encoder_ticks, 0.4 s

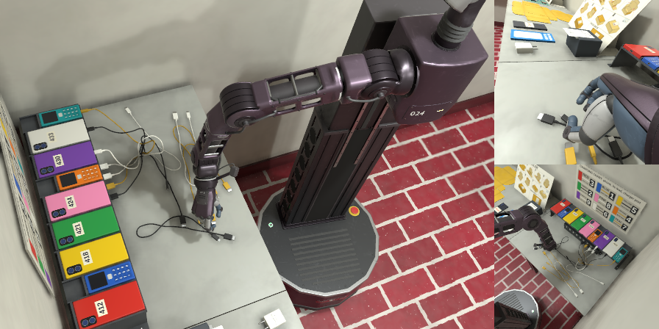R joints -9 82 -89 74 -93 -51 -132, 153 -511 68, 24 35 -91, 84 -55 0, 12, tips 14 22 90, 14 57 91, 6 37 62, -8 33 55, -18 33 50. Torso joints 840. Base. Camera 779 -749 1450, -49 22 -84, 23 97 12
1946,2975,1039,2887,995,1464,547,12,14,22,90,14,57,91,6,37,62,-8,33,55,-18,33,50,840,0,0,2048

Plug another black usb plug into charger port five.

1967,2918,1056,2856,994,1486,499,12,14,22,90,14,58,91,6,37,62,-9,33,55,-18,33,50,840,0,0,2048
